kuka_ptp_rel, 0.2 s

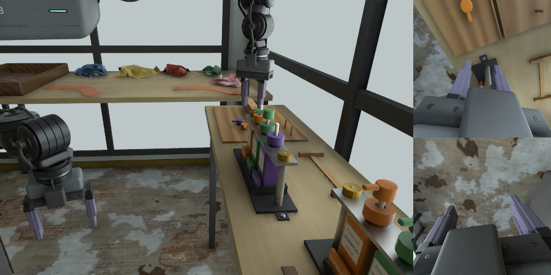R joints 7 -5 -37 91 0 -99 38, 391 24 751, 0 0 -100, 0 -100 0, 94. L joints 111 8 113 121 58 5 -85, 254 543 933, 0 0 -100, 75 66 0, 37. Torso joints 420. Base. Camera 938 128 1163, -85 34 -40, 37 93 1

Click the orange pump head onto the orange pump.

L: PTP_REL {A1 -3.32, A2 7.20, A3 1.62, A4 -0.70, A5 -0.90, A6 -4.31, A7 3.56}
